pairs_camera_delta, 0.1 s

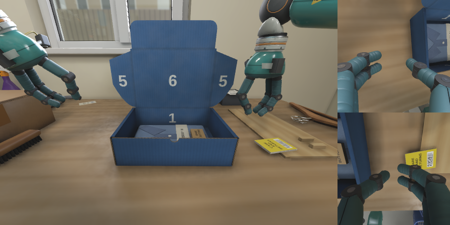R 239 -9 372, 1 93 38, 100 -3 4, 12, tips 0 -15 146, 12 14 146, -12 14 147. L -264 -39 339, 29 70 66, 96 -18 -23, 41, tips 0 29 146, 12 -28 146, -12 -28 147. Base. Head 0 22. Camera 1005, 0 -93 -38

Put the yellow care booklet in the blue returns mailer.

R: position x=+11 y=+8 z=+1 rotation rx=+0.0 ry=-15.8 rz=-6.4 grip=+48 thumb thumb_x=+0 thumb_y=-27 thumb_z=+0 index index_x=+0 index_y=+27 index_z=+0 middle middle_x=+0 middle_y=+27 middle_z=+0 | L: position x=+0 y=+0 z=+0 thumb thumb_x=+0 thumb_y=+0 thumb_z=+0 index index_x=+0 index_y=+0 index_z=+0 middle middle_x=+0 middle_y=+0 middle_z=+0 | base forward=+0 left=+0 turn_left=+0.0
